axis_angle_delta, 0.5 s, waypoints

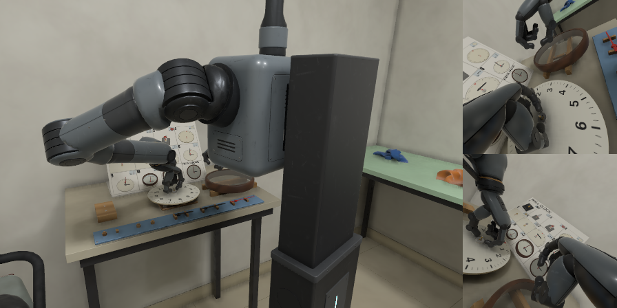R 489 -177 108, 41 12 -91, 87 26 42, 8, tips 17 29 108, 25 63 108, 6 44 75, -13 40 66. L 512 1 38, -1 1 -100, -44 90 2, 9, tips 17 -29 108, 26 -64 109, 6 -44 75, -13 -40 67. Base. Camera -386 535 483, 70 -66 -27, -68 -73 1

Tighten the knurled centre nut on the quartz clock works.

right position: 0.0 0.0 0.0; gripper: 0.8; thumb: 0.0 0.0 -0.1; index: 0.0 0.0 0.0; middle: 0.0 0.0 0.0; ring: 0.0 0.0 0.0
left position: -0.2 0.3 0.0; rotation: -0.01 -0.01 1.00 60.2; gripper: 0.7; thumb: 0.0 -0.3 -0.1; index: -0.1 0.4 -0.1; middle: 0.0 0.0 -0.1; ring: 0.0 0.0 0.0
base: 0.0 0.0 0.0
